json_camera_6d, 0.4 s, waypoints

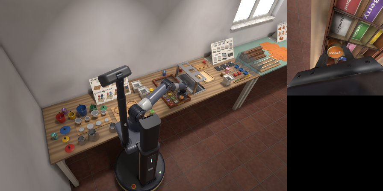R 429 22 1997, 8 55 83, -88 -36 32, 49. Base. Camera 1510, 1 -70 -72
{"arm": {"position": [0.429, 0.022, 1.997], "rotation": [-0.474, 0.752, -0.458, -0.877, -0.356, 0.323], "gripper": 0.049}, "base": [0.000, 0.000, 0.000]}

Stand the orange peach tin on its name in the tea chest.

{"arm": {"position": [0.429, 0.022, 1.996], "rotation": [-0.466, 0.755, -0.461, -0.881, -0.350, 0.317], "gripper": 0.072}, "base": [0.000, 0.000, 0.000]}
